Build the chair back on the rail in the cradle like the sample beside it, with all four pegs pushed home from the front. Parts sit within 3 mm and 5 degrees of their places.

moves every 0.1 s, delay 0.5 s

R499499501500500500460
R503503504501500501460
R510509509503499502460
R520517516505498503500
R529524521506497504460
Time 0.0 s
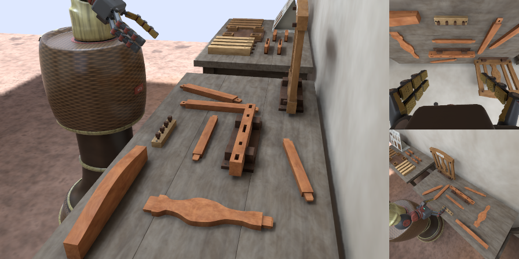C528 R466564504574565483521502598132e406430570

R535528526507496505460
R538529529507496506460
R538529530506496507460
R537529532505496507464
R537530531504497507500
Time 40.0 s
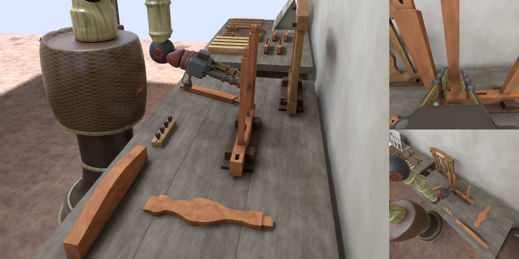C528 R536598506592532477475501403027e461472531

R499505501
R499503501
R499498500
hold
hold
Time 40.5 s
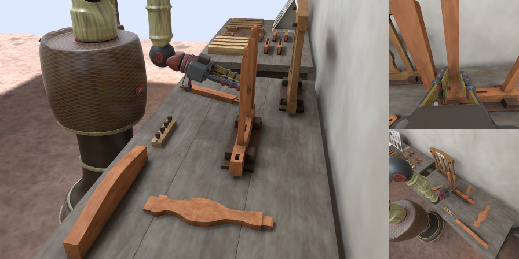C528 R536601506592532477475501403027e462475530

R499498501
hold
hold
R499498501500500500515
hold
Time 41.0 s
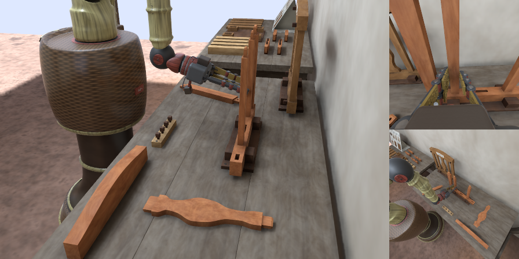C528 R536602506592532477475501403027e463476530

hold
hold
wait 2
R498499500
R494497502
R489495503
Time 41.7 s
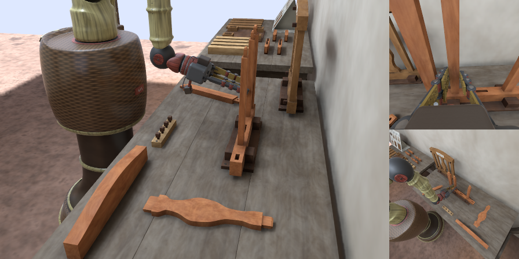C528 R536602506592532477475500403030e463476530

R484493505499498501500
R481492507496496502518
R483493510493491503500
R488496513489487505500
R493499516485483507500
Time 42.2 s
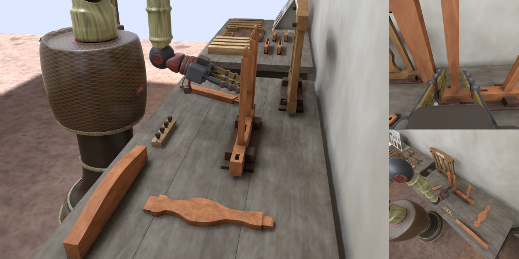C528 R535602506592532477475501403042e462476530

R496500521483479508500
R497501525482478508500
R497502527481478508500
R497503529481478508500
R497503530482478508500
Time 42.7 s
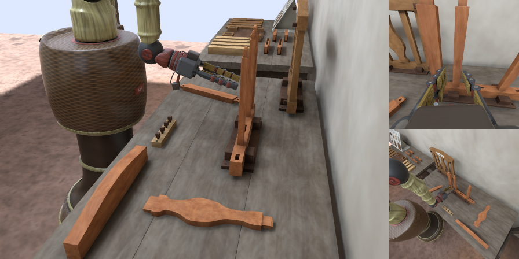C528 R527599511593534485487490401045e455471528

R496505531482479508500
R497506531481479508500
R497507531482478508500
R496507530482478508500
R495508530481479508500
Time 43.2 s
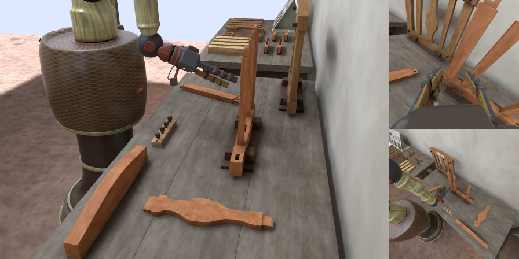C528 R525600524588546507529458414060e452465531

R496509530481479508500
R496510530482479508500
R495510529482479508500
R494511528481480508500
R494512528481480509500
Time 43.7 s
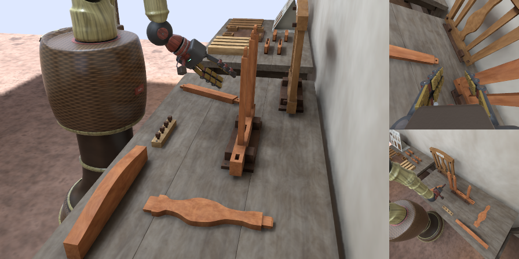C528 R523605542573565521567440456060e453458544

R494512527481480509500
R494512526481480508500
R493512526481481508500
R492512525480481508500
R492511523480481509500
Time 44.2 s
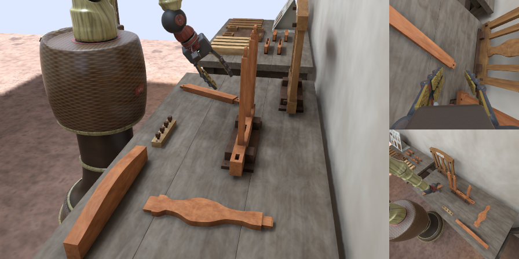C528 R521611556555581520582443503060e454455555

R493510520481483509500
R495509516484485507500
R496507512486487506500
R496504507489490505500
R497501504493494503500
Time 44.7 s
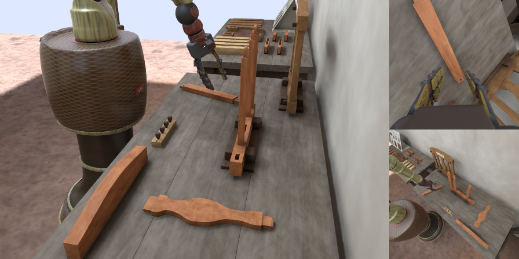C528 R518619570537593504579466551060e452458573

R498500501496497502500
R499499500498498501500
R499499500
R499499500500499500500
hold
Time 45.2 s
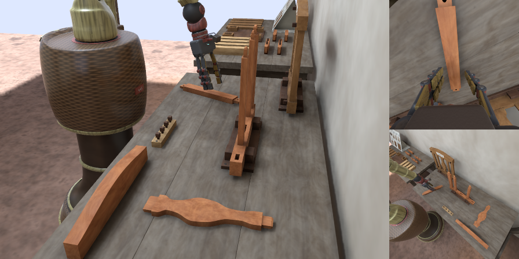C528 R515624579525595483564497577060e450465584

R499498499500500500500
hold
hold
R498499500
hold
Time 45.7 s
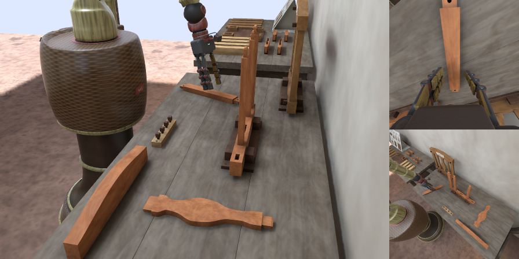C528 R515624579524595481561500579060e451465585

R499501499
R501503498
R502507497
R503511496
R502513496
R502511497
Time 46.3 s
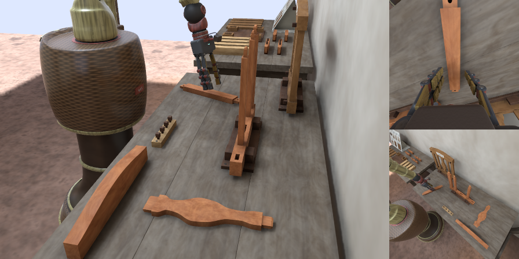C528 R515624579524595481561500579060e451465585

R501507498
R500504499
R500501499
hold
hold
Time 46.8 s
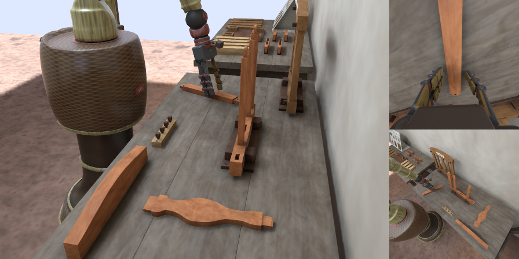C528 R517631577524595481561500579060e454471585

R499498500499500500460
R499498500499500500460
R499499500500500500460
hold
hold
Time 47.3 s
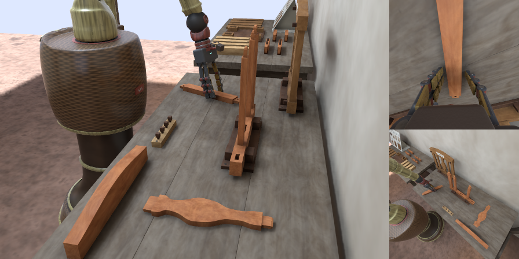C528 R517633577524595481561500579060e454473584

R499498499500500500460
R499498500500500500460
R499498500500500499460
R498499500500500499490
R499499499500500500490
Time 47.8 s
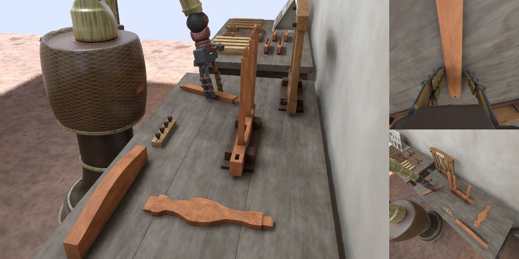C528 R518633577524595480561501579056e455473585

R499499499500500500490
hold
R499497500
R499493500
R499486500
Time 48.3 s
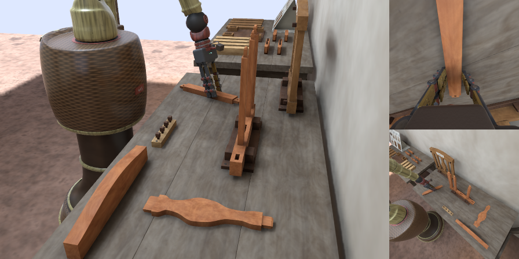C528 R517632577524595480561501579039e454473585

R499480500
R499477500
R499481500
R499487499
R499493499
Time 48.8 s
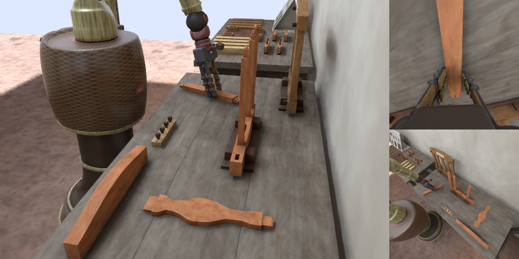C528 R517630577524595480561501579039e453471585

hold
hold
hold
R499497499501500500500
R499493497504504498500
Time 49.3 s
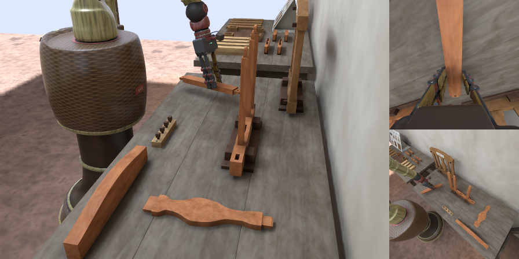C528 R518622577524595480561501579039e452464584

R498488493507508496500
R497482486511513493500
R496478479514517492500
R495477470517518491500
R496479464517518490500
R495481459517518491500
